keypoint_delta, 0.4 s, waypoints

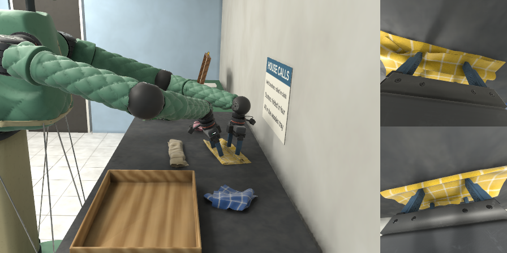R 136 564 1489, 34 93 9, -25 0 97, 100. L 214 565 1509, -12 99 -3, 25 0 -97, 100. Base. Camera 1431, 1 29 96, 100 -2 0

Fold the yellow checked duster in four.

R501502497495499519505499480 L501504497494499521505500478 B500500500
